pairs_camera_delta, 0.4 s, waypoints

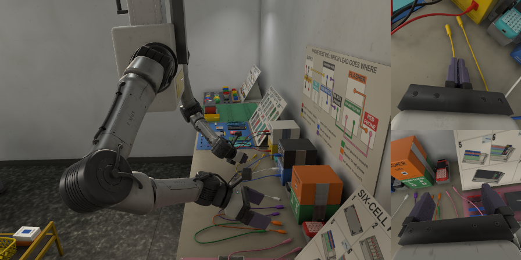R 184 225 764, 92 37 9, -6 37 -93, 94. L 242 143 1350, 71 34 62, 55 27 -79, 2. Base. Camera 681, -6 -93 -37

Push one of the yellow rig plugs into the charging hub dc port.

R: position x=+0 y=+0 z=+0 | L: position x=-136 y=+8 z=+5 rotation rx=+1.7 ry=+24.7 rz=+9.9 grip=-2 | base forward=+0 left=+0 turn_left=+0.0
